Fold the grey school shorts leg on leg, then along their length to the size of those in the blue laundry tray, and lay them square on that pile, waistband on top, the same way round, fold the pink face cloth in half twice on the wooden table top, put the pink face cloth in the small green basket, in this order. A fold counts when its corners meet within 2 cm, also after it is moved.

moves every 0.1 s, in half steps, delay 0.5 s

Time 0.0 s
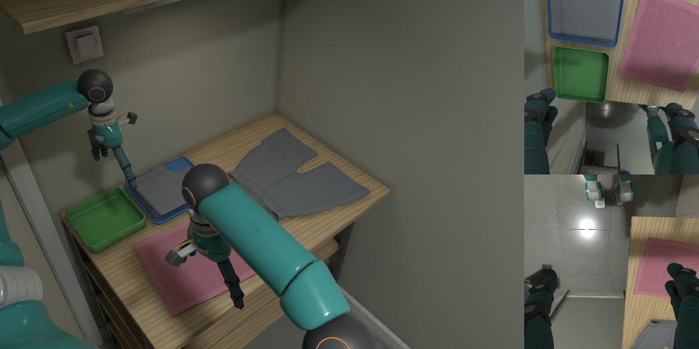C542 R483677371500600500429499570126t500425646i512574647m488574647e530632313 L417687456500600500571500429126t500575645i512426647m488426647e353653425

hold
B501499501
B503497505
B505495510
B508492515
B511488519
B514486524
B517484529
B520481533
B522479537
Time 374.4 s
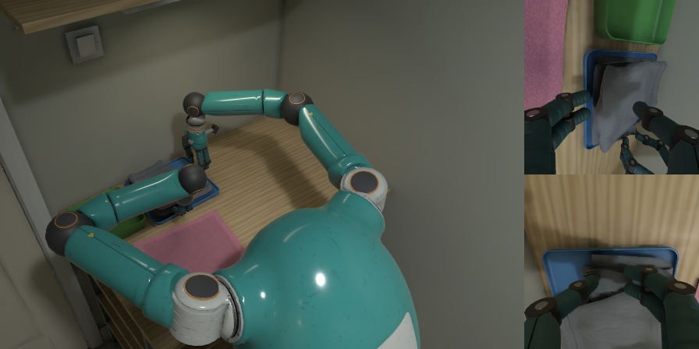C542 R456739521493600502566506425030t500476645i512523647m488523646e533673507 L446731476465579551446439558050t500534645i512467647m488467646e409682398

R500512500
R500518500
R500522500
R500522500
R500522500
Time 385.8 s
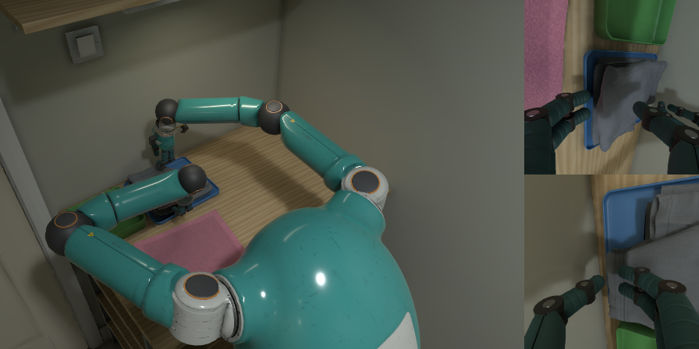C542 R428730522474593526561537429020t500481646i512518647m488518647e518671497 L445730476465579551446438558050t500534645i512467647m488467646e409681398

R553484492492504491500
R556488490493504490500
R558492489494502492500
R557496487493502493500e543484516
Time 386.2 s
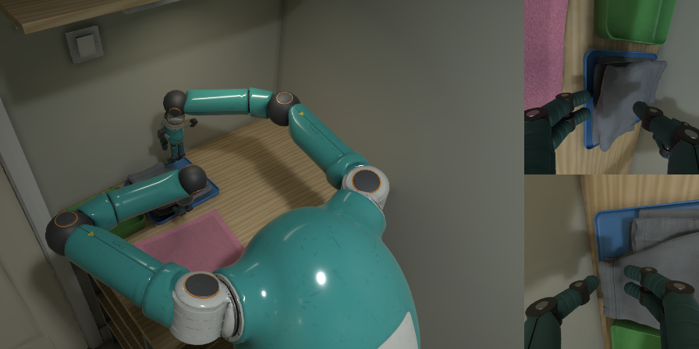C542 R437726521478595522560531427029t500476646i512523647m488523647e523669500 L446731476465579551446438558050t500534645i512467647m488467646e409682398

R556500486493504493500
R551502486493504493500
R548504489493504493500
R541502489494502495500
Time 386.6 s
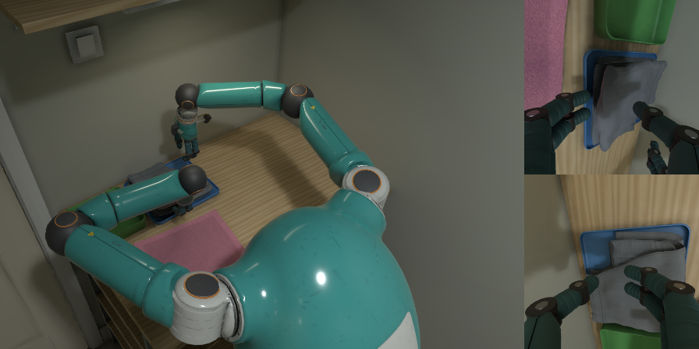C542 R451723519485597518560523423030t500476646i512523647m488523647e534665506 L446731476465579551446438558050t500534645i512467647m488467646e409681398

R532504490497502495500
R518502495
hold
R500500500
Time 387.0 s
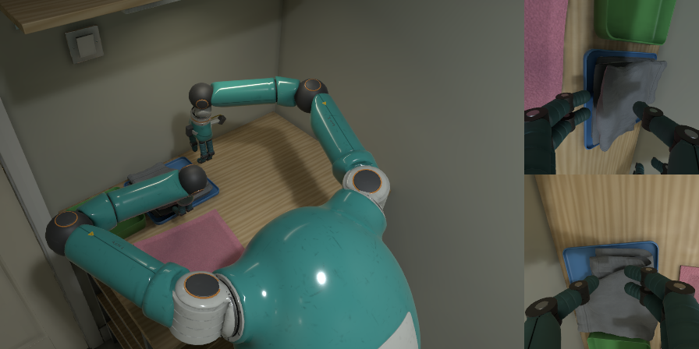C542 R461723516489598514559517421030t500476646i512523647m488523647e541663508 L446731476465579551446438558050t500534645i512467647m488467646e409681398

hold
B499500500
B493503499
B481509497
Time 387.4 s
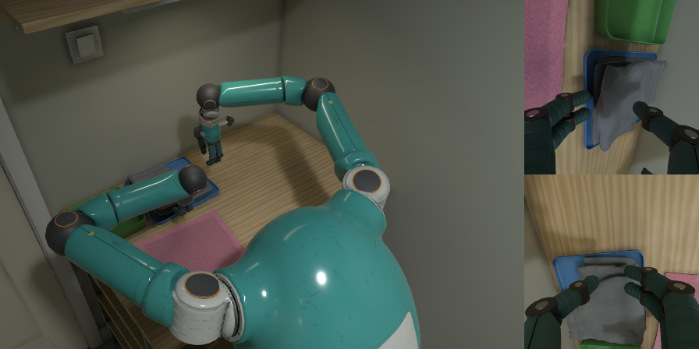C542 R467723514492599512558514420030t500476646i512523647m488523647e546663510 L446731476465579551446438558050t500534645i512467647m488467646e409681398

B468515494
B457520492
B450524491
B447525491
B448524491
B453522491
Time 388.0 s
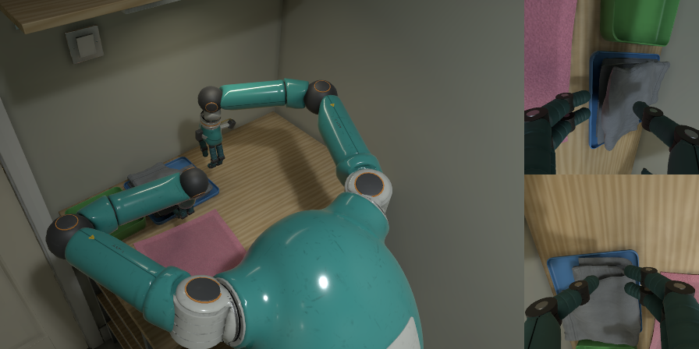C542 R470724508493599511557514419030t500476646i512523647m488523647e550663502 L449732469465579551447439558050t500534645i512467647m488467646e411681391

B461519492
L498502504 B471514495
B484507497
hold
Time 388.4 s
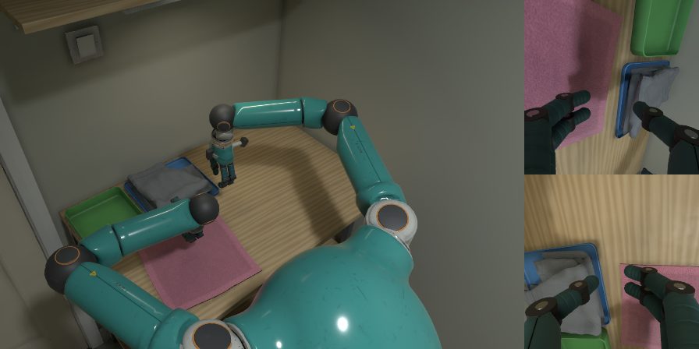C542 R480723484493599512555514418030t500476646i512523647m488523647e560663477 L458731447467578552448438560050t500534645i512467647m488467646e418681370

hold
hold
hold
hold
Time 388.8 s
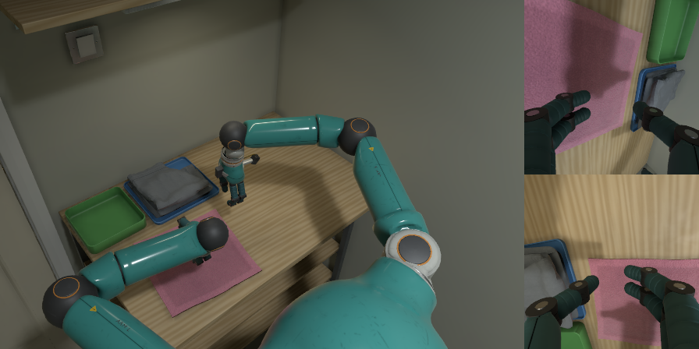C542 R486723470493599513554515417030t500476646i512523647m488523647e565663462 L463731433467578553450438560050t500534645i512467647m488467646e422681358

hold
hold
R495506503t500499500i500501500m500501500 L489500505496500498500t500497500i500503500m500503500
R491510504499500498500 L479500508491502494500t500490500i500510500m500510500
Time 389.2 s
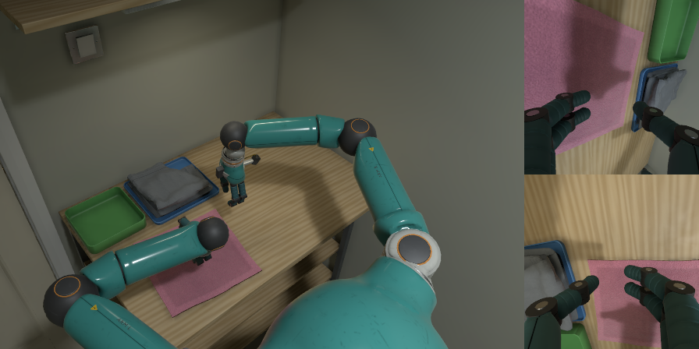C542 R486723472493599512554514417030t500476646i512523647m488523647e565663463 L463731434468579553449439561050t500534645i512467647m488467646e422681358

R486512505496500498500 L471500511488502494500t500494499i500505499m500505499
R485514506496500498500 L466500511487502492500t500498500i500502500m500502500
R486516507496500498500 L465500512484502491500t500498500i500502500m500502500
R483518507496500498500 L460502513484502491500t500488497i500509498m500509498
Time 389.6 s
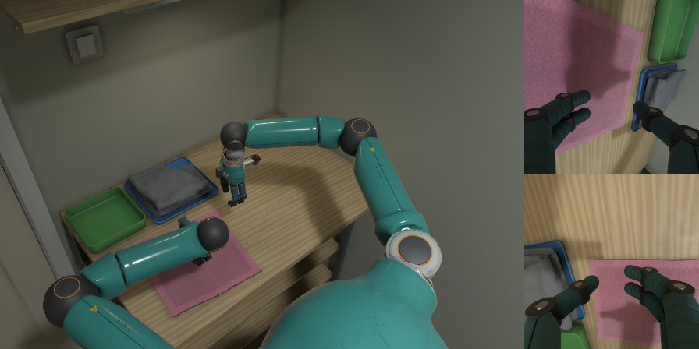C542 R486724472493599512554514417030t500476646i512523647m488523647e565663462 L462731435468579552449440561050t500534645i512467647m488467646e422681358

R483520507496500498500 L457502515483502490500t500497500i500503500m500502500
R483522507496500498500 L454504515480502489500t500495499i500504499m500504499
R484522509496500498500 L453506516480502489500t500489497i500509498m500509498
R484524509496500498500 L454510517482504491500t500499500i500501500m500501500
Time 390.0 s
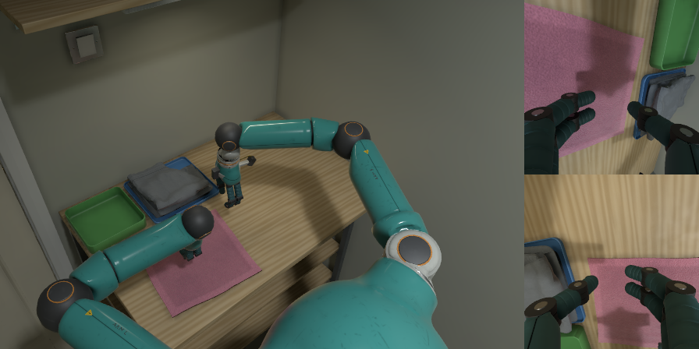C542 R483727473495599509554511416031t500475646i512524647m488524647e561665462 L456731437474586544447450568038t500528645i512473646m488473646e420680355

R485526506495500496500 L454512517482504491500t500505502i500498502m500498502
R486526507495500496500 L452514519480502489500i500495502m500495502
R487526506496500498500 L454516517480502489500
R489526505496500498500 L459520514482502491500
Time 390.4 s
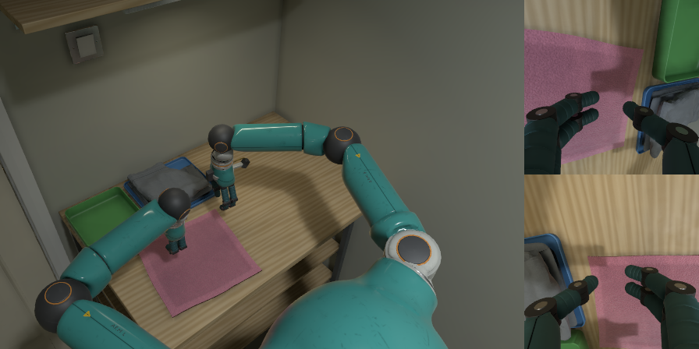C542 R479732475497600506554507416031t500475646i512524647m488524647e555669461 L446732440482593531444464575023t500519644i512479645m488479645e420680355

R492524503496500498500 L463524513482502491500
R492524503496500498500 L469528512484502491500
R493522505496498498500 L475528510485502493500
R494522502496500498500 L480528506485502493500
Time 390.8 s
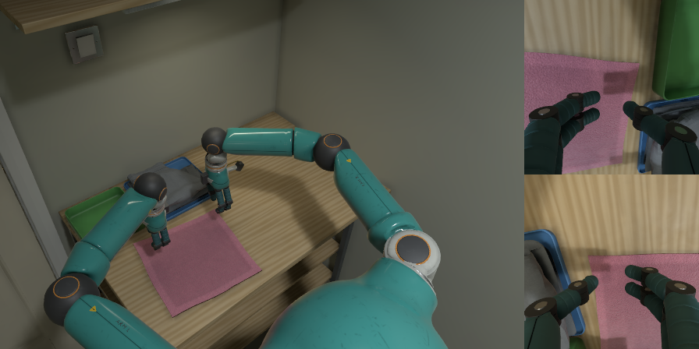C542 R476737476499600502554502416031t500475646i512524647m488524647e550673459 L436736443491598517444481581029t500523645i512478647m488478646e424681360

R494518502 L485526506488502494500
R497516502499500498500 L489524505489502495500
R498508501 L494514502
hold
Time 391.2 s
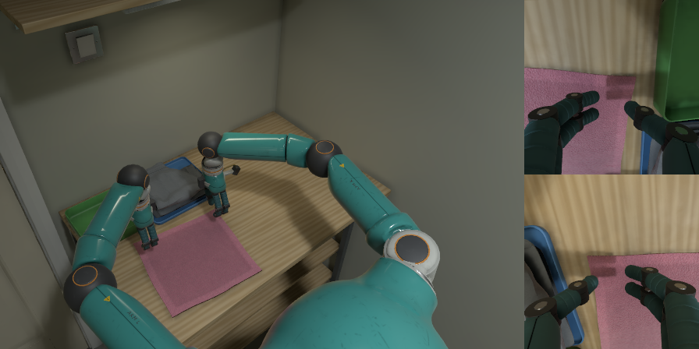C542 R474743477501600499555498416031t500475646i512524647m488524647e546677457 L429741446498600504445495583029t500524646i512478647m488477647e430684368

hold
hold
R498502501 L501502502
R498508501 L502508503
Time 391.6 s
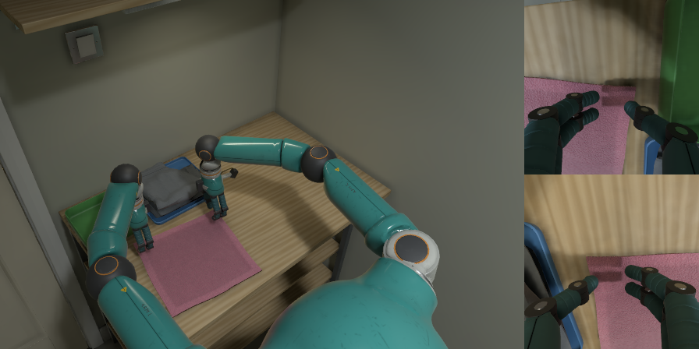C542 R474746477502600497554496416031t500475646i512524647m488524647e543680456 L427746447502600497446504584029t500524646i512478647m488477647e436686374

R498514501 L503514508
R498518504 L504518509
R498520504 L506518508
R498520501 L503520508
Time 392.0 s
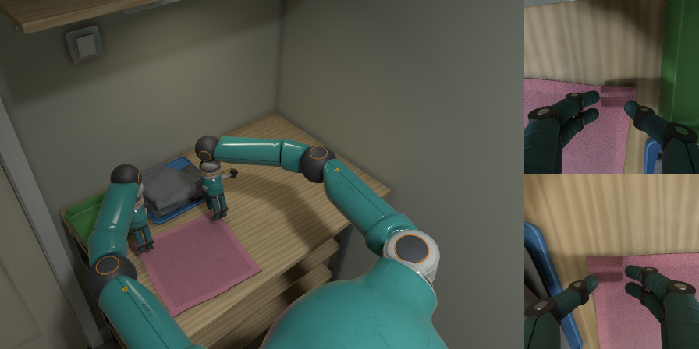C542 R473746477502600497554497416031t500475646i512524647m488524647e543680456 L427746447502600497446503584029t500524646i512478647m488477647e435686374

R500518500 L502518506
R500516500 L502516503
R498512501 L501512502
R498510501t500499500m500500499
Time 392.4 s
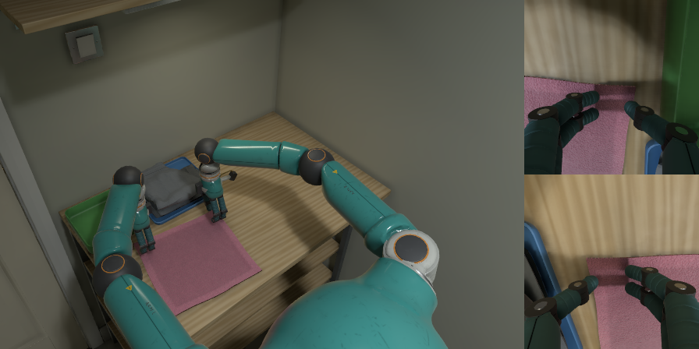C542 R473750478502600497554497416031t500475646i512524647m488524647e542682456 L428750448502600497446503584029t500524646i512478647m488477647e438688376

Ri500500499
R500508500 L503508501
L503506501t500502501
R500506500
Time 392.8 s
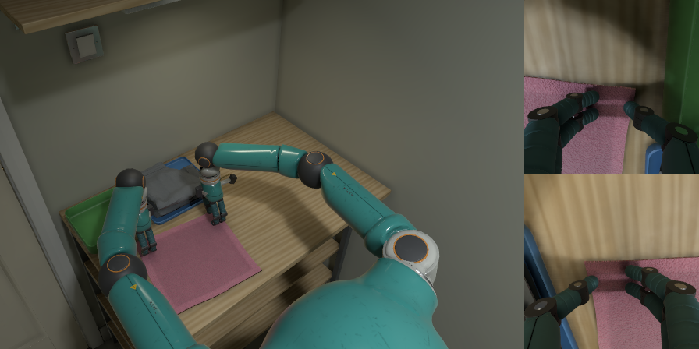C542 R473752478502600497554497416031t500476645i512524647m488524647e542684455 L428752449501600498446503584029t500523645i512477647m488477647e439689377

Rt500498501 L500506500499500498500
R500504500 L500504500t500503501i500499500
hold
Ri500500501
Rt500498501m500500501
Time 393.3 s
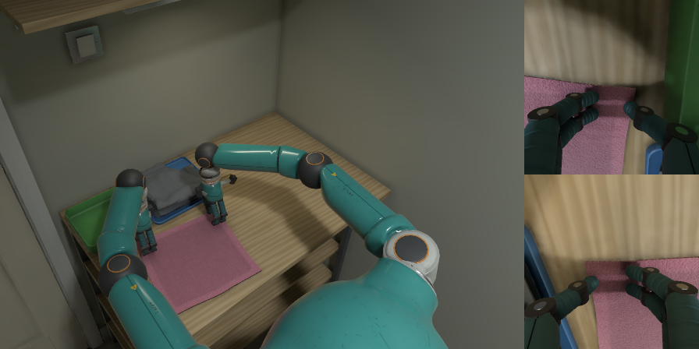C542 R473752478502600498554497416031t500476645i512524646m488524646e542684455 L428752449501600498446503584029t500523645i512477647m488477646e439689377

Lt500503501
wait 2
R500506500t500503500i500495500m500495500 Lt500498500i500504500m500504500
Rt500505500m500494500 L502504499t500496500m500505500
R502506496i500494500 L504504495t500495500i500505500
R504506495t500505500i500494500m500494500 L504506495i500505500m500505500
R505506494t500505500i500495500m500494500 L503506493t500496500i500504500m500505500
R505506494t500505500i500495500m500494500 L504504492t500496500i500505500m500505500
R504506495t500505500i500495500m500494500 Lt500496500i500504500m500505500
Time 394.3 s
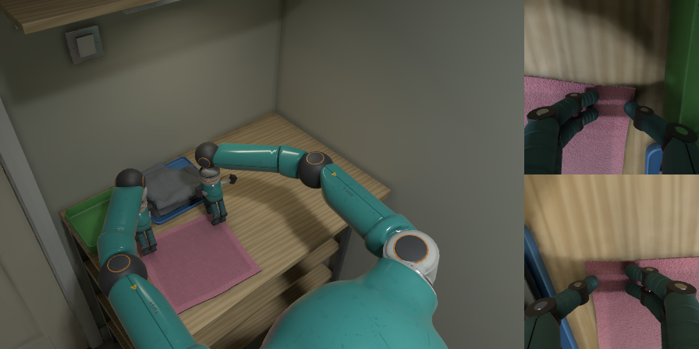C542 R473752478502600498554497416030t500476646i512523647m488523647e542684455 L428752449502600497446503584029t500523645i512477646m488478646e439689377

R504506495t500505500i500495500m500494500 L504506495t500496500i500504500m500505500
R505506497t500505500i500495500m500494500 L503506493t500496500i500504500m500505500
R505506497t500505500i500495500m500494499 L503506493t500496500i500504500m500505500
R503506498t500505500i500495500m500494499 Lt500496500i500504500m500505500
